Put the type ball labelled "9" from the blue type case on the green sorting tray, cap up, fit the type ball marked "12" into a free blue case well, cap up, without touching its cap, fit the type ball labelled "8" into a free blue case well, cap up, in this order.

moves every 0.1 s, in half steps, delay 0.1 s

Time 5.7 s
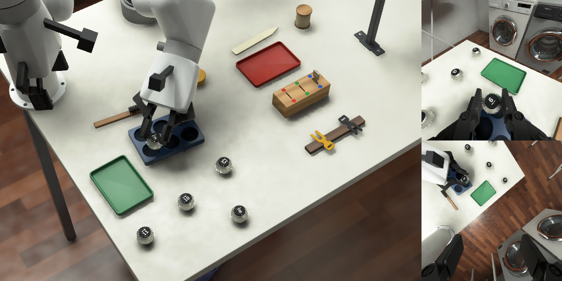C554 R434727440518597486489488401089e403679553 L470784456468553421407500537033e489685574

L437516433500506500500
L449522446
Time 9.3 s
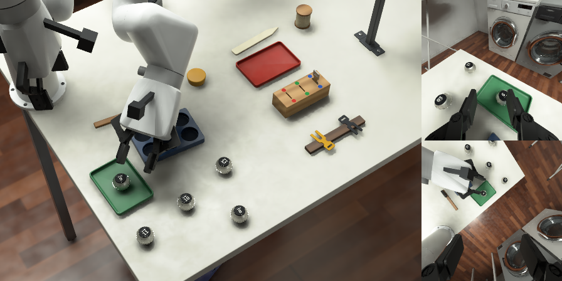C554 R434727440518597486489488401089e403679553 L466784442470553421407500536053e487695565

L609496527500484500500e525462515
L611502527500484500500
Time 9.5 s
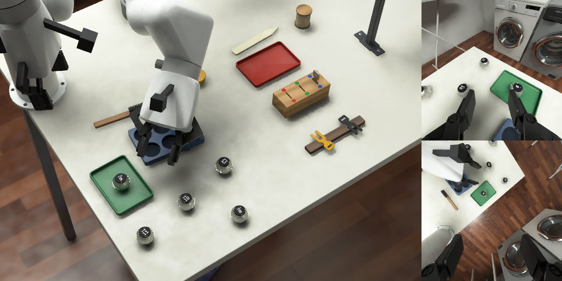C554 R434727440518597486489488401089e403679553 L477782445474553419405500530055e489690567

L609504527500484500503
L601510525500486500500
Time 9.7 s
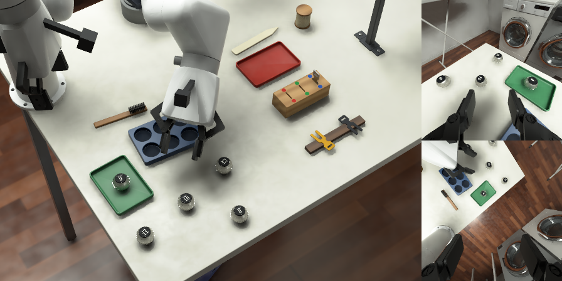C554 R434727440518597486489488401089e403679553 L488783448479553418403500525056e491687568

L591518524500486500500
L573520518500490500500
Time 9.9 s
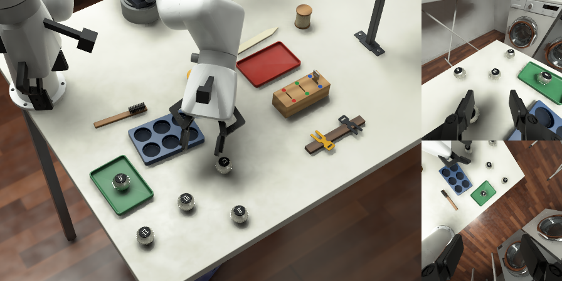C554 R434727440518597486489488401089e403679553 L498784450483553417402500520058e493685569

L553518513500492500500
L528516507
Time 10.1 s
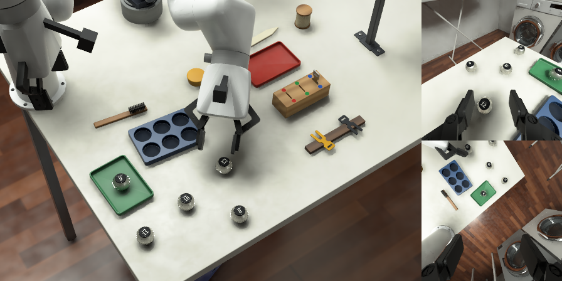C554 R434727440518597486489488401089e403679553 L504786452485553416401500517058e494685569

L512516503
L502510500
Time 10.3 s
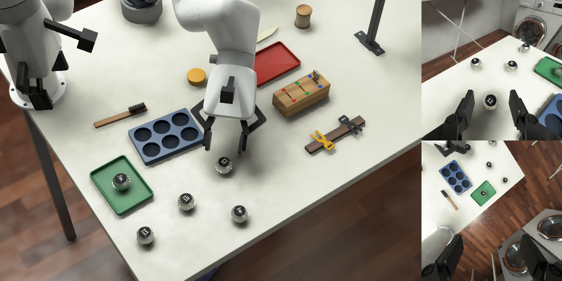C554 R434727440518597486489488401089e403679553 L507788453487553416401500516058e494685568

L500504498
hold
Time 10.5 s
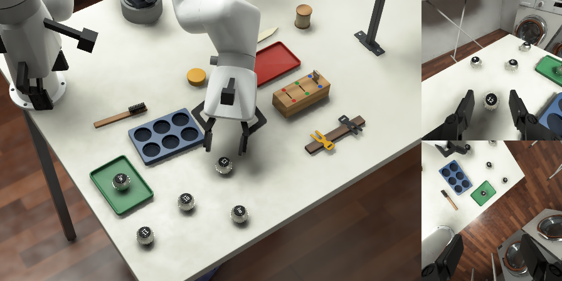C554 R434727440518597486489488401089e403679553 L507788453487553416401500516058e493686568

hold
hold
L500514494500500500493
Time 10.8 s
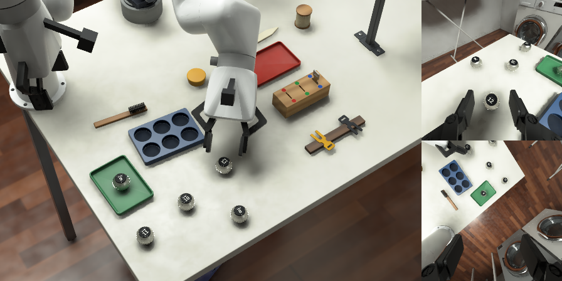C554 R434727440518597486489488401089e403679553 L507788452487553416401500516058e493686568

L499526488500500500489
L499534488
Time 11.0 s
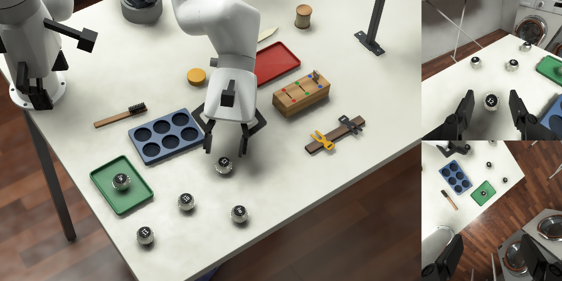C554 R434727440518597486489488401089e403679553 L507790451487553416401500516057e493686567

L498524492
hold
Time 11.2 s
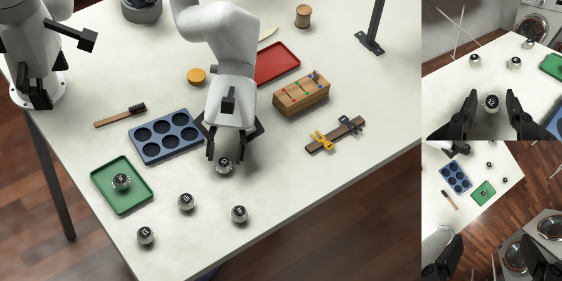C554 R434727440518597486489488401089e403679553 L507793450487553416401500516047e492689565

L500506500
hold
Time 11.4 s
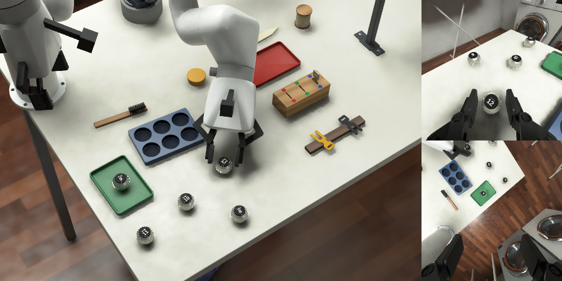C554 R434727440518597486489488401089e403679553 L507794450487553416401500516047e491690565

L500500500500500500479
hold
hold
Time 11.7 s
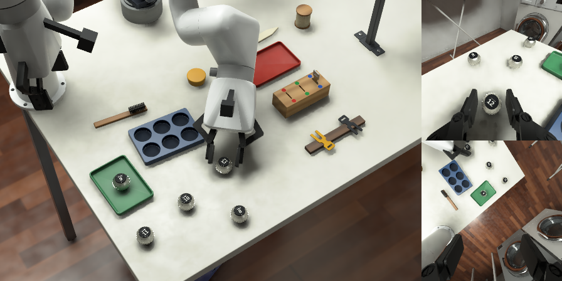C554 R434727440518597486489488401089e403679553 L507794450487553416401500516047e491690565

hold
hold
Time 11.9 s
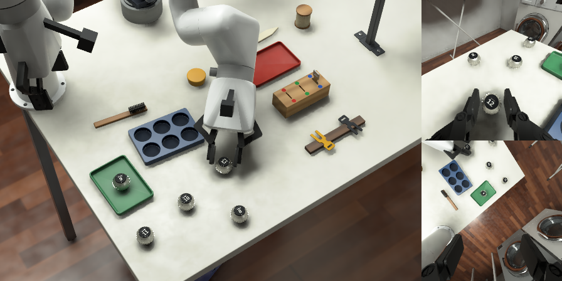C554 R434727440518597486489488401089e403679553 L507794450487553416401500516037e491690565

hold
hold
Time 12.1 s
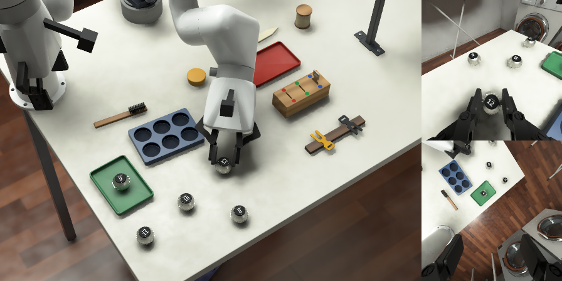C554 R434727440518597486489488401089e403679553 L507794450487553416401500516033e491690565

hold
L500486500500500500490
L496472504e515476511
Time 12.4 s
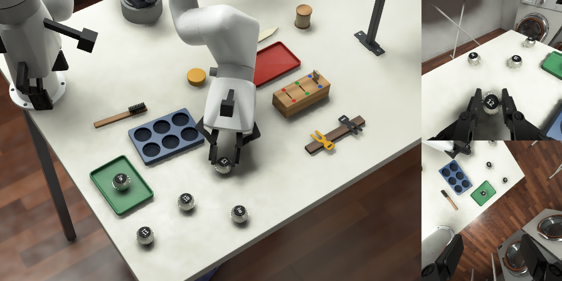C554 R434727440518597486489488401089e403679553 L507794450487553416401500516033e491690565

L485456517500504500500
L472456533502508500500
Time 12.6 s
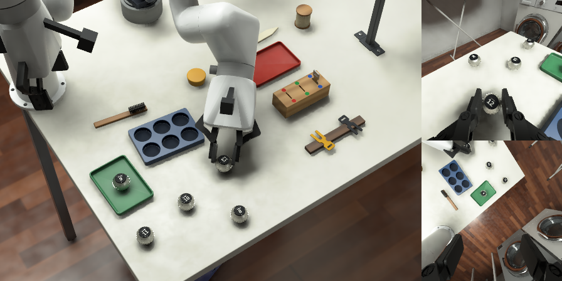C554 R434727440518597486489488401089e403679553 L507792450487553416401500516033e492689566

L454458550500512500500
L443468561500512500500
